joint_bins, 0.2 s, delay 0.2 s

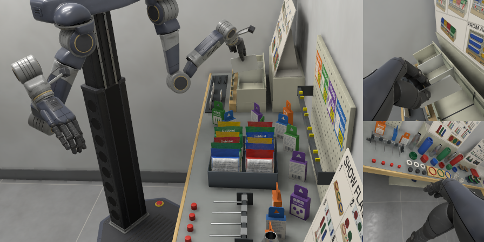R joints 104 37 -41 120 62 -109 -22, 291 -446 1108, 0 -1 -100, 100 0 0, 96, tips 15 -12 123, 21 106 124, 4 106 125, -13 107 122, -28 104 102. L joints -1 15 59 115 -44 -84 52, 223 568 1020, 12 24 -96, 51 -85 -15, 0, tips 14 -39 124, 23 -51 125, 6 -53 125, -10 -43 56, -22 -41 51. Torso joints 697. Base. Camera 1258 -972 1708, -61 63 -48, 75 65 -9

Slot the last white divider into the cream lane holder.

128 128 128 128 128 128 128 255 128 128 128 128 128 128 128 128 128 128 128 128 128 128 128 123 123 128 114 126 133 148 0 128 128 128 128 128 128 128 128 128 128 128 128 128 128 128 128 128 128 128
